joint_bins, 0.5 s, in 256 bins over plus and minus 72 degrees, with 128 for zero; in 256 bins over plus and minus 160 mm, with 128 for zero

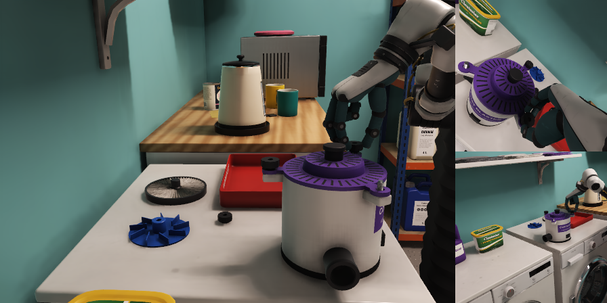R joints 13 2 113 -31 -105 49, 416 -330 172, 0 0 -100, 45 -89 0, 21, tips 15 29 124, 23 64 125, 6 66 125, -10 40 62, -21 39 56. Torso joints 460. Base. Camera 1108 -275 354, -88 -38 -28, -38 92 -3

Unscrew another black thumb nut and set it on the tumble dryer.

107 177 149 211 157 93 18 128 131 127 128 127 127 128 128 128 128 129 126 128 129 125 128 128 128 128
